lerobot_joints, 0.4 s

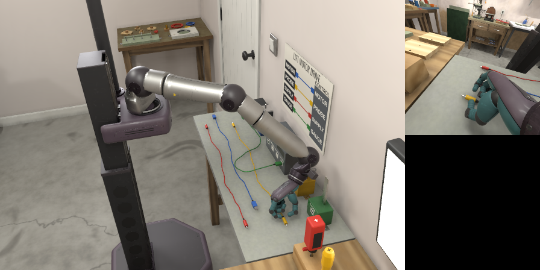R joints 30 95 2 33 141 -82 -2, 488 -407 19, -2 -45 -89, -100 5 0, 11, tips 17 29 106, 18 65 108, 6 43 74, -10 41 66, -22 39 60. Torso joints 827. Base. Camera 83 -1287 1044, 12 82 -56, 98 -19 -7
{"j1.pos": 29.9, "j2.pos": 94.9, "j3.pos": 1.9, "j4.pos": 32.9, "j5.pos": 141.4, "j6.pos": -82.4, "j7.pos": -2.0, "grip.pos": 11, "thumb_x.pos": 16.8, "thumb_y.pos": 28.5, "thumb_z.pos": 106.3, "index_x.pos": 17.9, "index_y.pos": 65.3, "index_z.pos": 107.6, "middle_x.pos": 6.1, "middle_y.pos": 43.2, "middle_z.pos": 73.9, "ring_x.pos": -9.9, "ring_y.pos": 40.7, "ring_z.pos": 65.8, "little_x.pos": -21.6, "little_y.pos": 38.6, "little_z.pos": 59.5, "t1.pos": 827.5, "forward.pos": 0.0, "left.pos": 0.0, "turn_left.pos": 0.0}

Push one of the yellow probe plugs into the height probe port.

{"j1.pos": 30.1, "j2.pos": 98.1, "j3.pos": 2.4, "j4.pos": 29.2, "j5.pos": 141.4, "j6.pos": -82.6, "j7.pos": -2.0, "grip.pos": 11, "thumb_x.pos": 16.9, "thumb_y.pos": 28.5, "thumb_z.pos": 106.3, "index_x.pos": 17.9, "index_y.pos": 65.6, "index_z.pos": 107.9, "middle_x.pos": 6.1, "middle_y.pos": 43.7, "middle_z.pos": 73.2, "ring_x.pos": -9.9, "ring_y.pos": 40.8, "ring_z.pos": 65.9, "little_x.pos": -21.4, "little_y.pos": 38.6, "little_z.pos": 59.5, "t1.pos": 827.5, "forward.pos": 0.1, "left.pos": 0.0, "turn_left.pos": 0.0}
